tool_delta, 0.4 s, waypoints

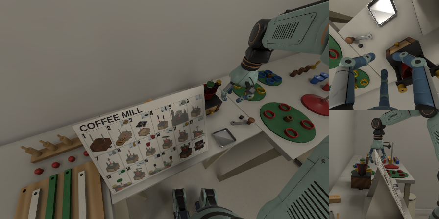R 296 400 385, 0 100 0, -77 1 64, 47, tips 0 -32 146, 27 15 147, -28 16 147. Camera 557, 0 79 61, 100 0 0

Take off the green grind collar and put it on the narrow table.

R501583433500500448501t500499500i500500500m500500500
